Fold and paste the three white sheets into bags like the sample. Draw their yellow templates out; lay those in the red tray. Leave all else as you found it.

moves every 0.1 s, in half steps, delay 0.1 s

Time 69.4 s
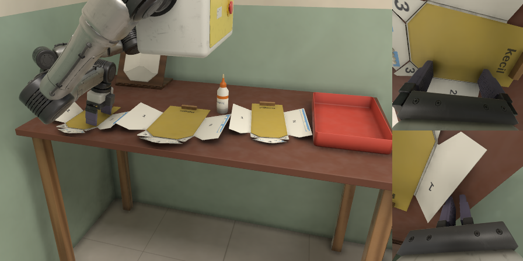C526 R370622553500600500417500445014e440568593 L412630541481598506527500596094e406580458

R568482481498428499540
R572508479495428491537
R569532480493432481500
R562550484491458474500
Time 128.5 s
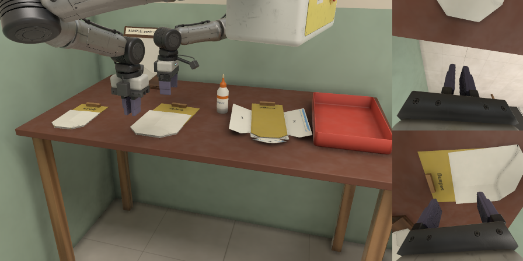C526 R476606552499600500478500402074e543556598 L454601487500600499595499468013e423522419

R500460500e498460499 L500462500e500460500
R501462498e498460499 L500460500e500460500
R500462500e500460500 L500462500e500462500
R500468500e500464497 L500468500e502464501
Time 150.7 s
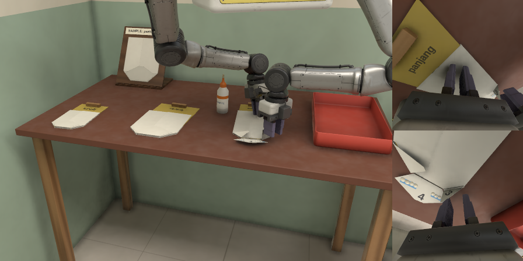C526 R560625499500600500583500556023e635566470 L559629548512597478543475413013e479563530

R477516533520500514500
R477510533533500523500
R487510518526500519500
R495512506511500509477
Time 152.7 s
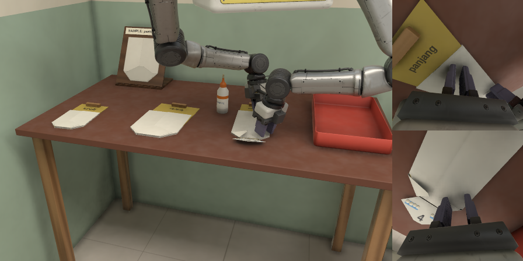C526 R555628508486597520583500556036e636566472 L559629548512597478543474413012e479563530

R478464464487542497500
R474478453483556496500
R469492443480564496500e426488420
R469500443480564496500 L497510497500500500500
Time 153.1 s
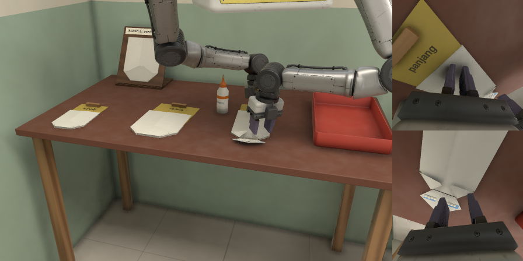C526 R550623499494599513597503525040e627565459 L559629548513597478543474413013e479563530

R468500442480560496500
R466500441483552496500
R473502451490534497500
R478502466496514499500
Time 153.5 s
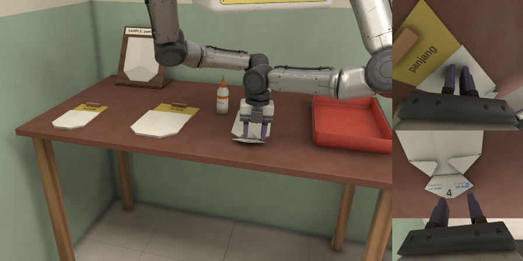C526 R544623489499600502599501488040e612561444 L559629548513597478543474413013e479563530

R490500481
R497500495
hold
hold
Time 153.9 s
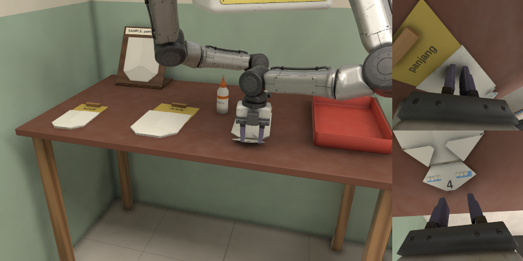C526 R541623484500600500598500481040e609559441 L559629548513597478543474413013e479563530

hold
hold
hold
hold
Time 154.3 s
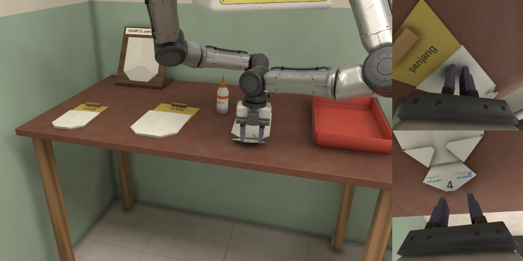C526 R541623484500600500598500481040e609559441 L559629548513597478543474413012e479563530

hold
hold
hold
R492516501498506499500
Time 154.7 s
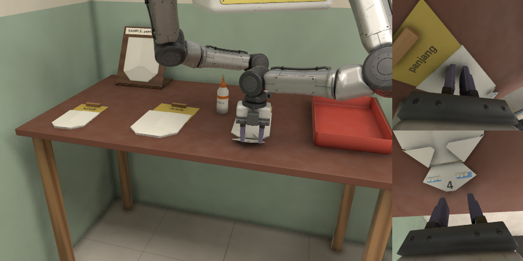C526 R541623484499600500598501482040e609559441 L559629548513597478543474413012e479563530

R483530502498508499500
R485536503500506500500
R493532502
R502520507
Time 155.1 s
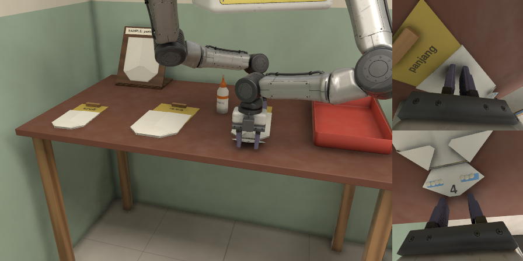C526 R539629485500600500597500478040e605560442 L559629548513597478543474413013e479563530

R504504514
R506484518e505504509
R505468522e505502507
R507464535e502506507
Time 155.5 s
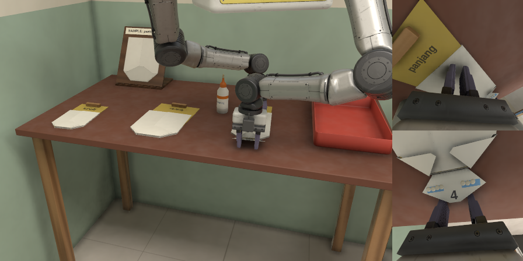C526 R539628487500600499598500478041e605561444 L559629548513597478543474413013e479563530

R511470543501502498500e498512512
R514484548
R513492550
R512498549
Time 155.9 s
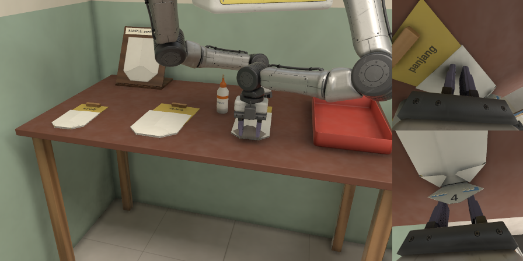C526 R542623496500600500597500477040e606563446 L559629548513597478543474413013e479563530

R510506545
R509530539
R508548530
R504540517
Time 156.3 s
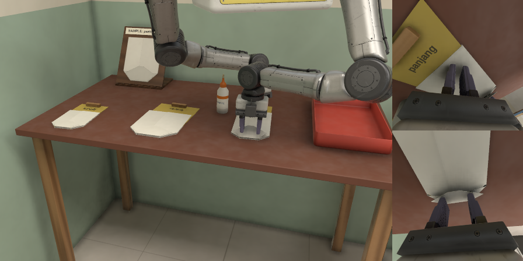C526 R544627505500600500597500477040e605567452 L559629548513597478543474413012e479563530

R501518506
hold
R500510500
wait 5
R502508501511500496500 L492490491506514499540
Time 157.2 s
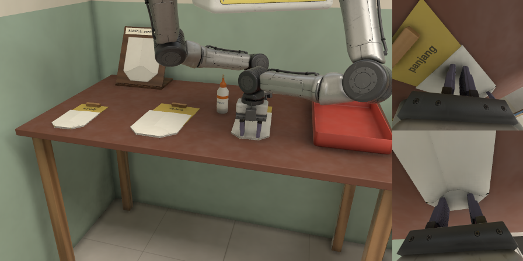C526 R544629506500600500597500477040e605569454 L559629548513597478542474413013e479563530

R500508503522500495473 L486472486512532502540
R500506503529500493500 L480472481520552504540e480476527
R500508503526500493500 L480480481526566503540e484472531
R500508503519500495500 L475492477527570505540
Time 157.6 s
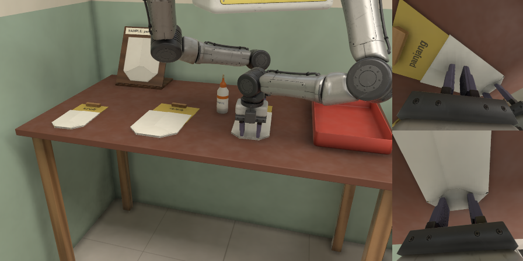C526 R544629506503599514597500477040e605567451 L556625545506599486517485403019e476560534

L475496474525564505540
R502512501 L477498471516544503540
L481496473506520502540
L487498484502506501540
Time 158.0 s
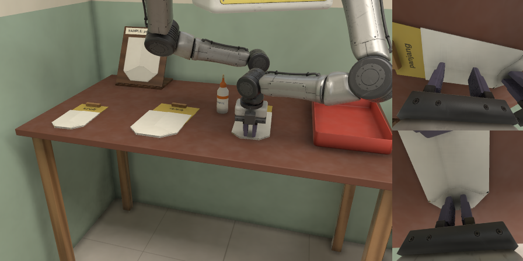C526 R544628507505598519597500477015e606566450 L552624540501600499480499402051e473556537

R501508498 L495500493502500501534
R501484496497500500500 L500500500500500500500
R500456487493500502500e503492490 L501502496
R491440461485500503500e499482476 L494512469
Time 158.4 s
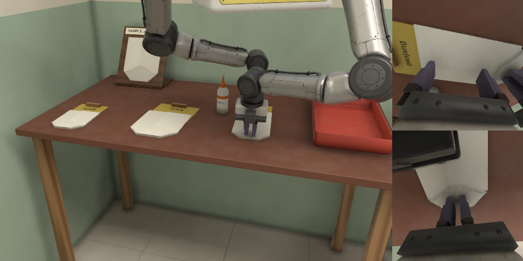C526 R544628506505598519597500477013e606566450 L550624538500600500477500403087e471556537

R484444435479498503500e494474464 L488524443
R478460414478500505500e491468458 L488532449
R480472415479500506500 L495532475500500500460
R486482439487500503500 L500524497500500500460
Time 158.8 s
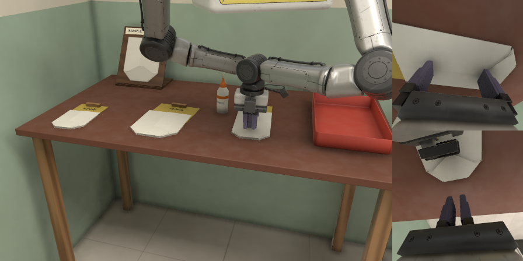C526 R541616492501600504597500477013e605561443 L549629529500600500477500403094e470560534

R491490461494500501500 L499512502500500500460
R494496479 L499508502
L498508499500500500460
L498508499500500500460
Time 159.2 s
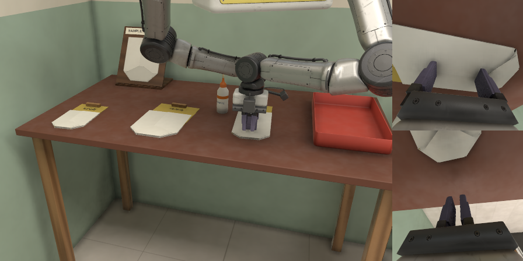C526 R539614484500600500597500477013e605557438 L549630529500600500477500403076e470560533

L498508499500500500460
L500508500500500500460
L499508502500500500460
L499508502500500500465
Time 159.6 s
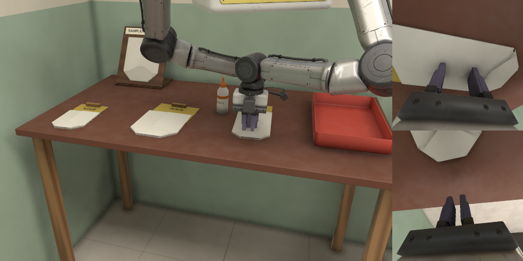C526 R539614485500600500597500477013e605557438 L549630529500600500477500403048e470561532

hold
hold
L498508499
hold
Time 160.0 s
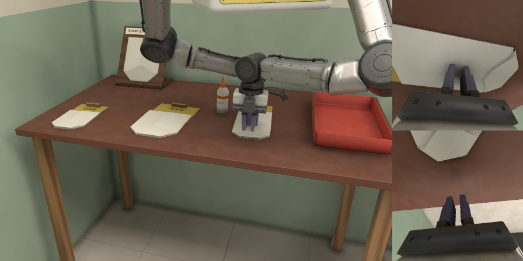C526 R539614485500600500597500477013e605557438 L549630529500600500477500403015e470560533

hold
R509500520505492504529 L498490499
R518500547510482506500 L493470499500498500505
R528500576518468510500 L474452499501490498500
R533498595524456512500 L452448499503478500500
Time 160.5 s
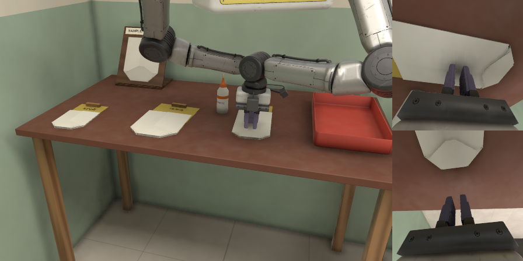C526 R541614491497600504599503486019e608559441 L548626528500600500478500402014e469560533

R536498600528448510500e588538594 L439462496504464498500
R537498599529444509500 L440476494505450497500
R537498596529442503500 L445486494507444495500e437508463
R537496599527444499500 L452490486507442495500
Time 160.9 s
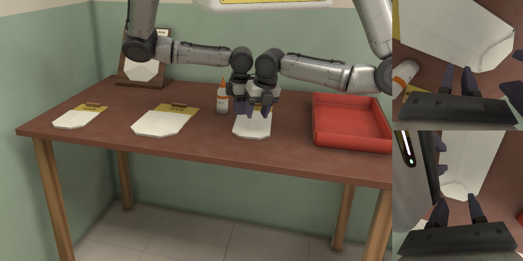C526 R548613509486597519597510521042e625566459 L537619528501600503502503400020e456559530

R536498595521442494500 L463492482507442495500
R539498597517444488500 L474496468507442495500
R543498596513444485500 L497498466508442494500
R543498596505446481500 L514500465506442492500
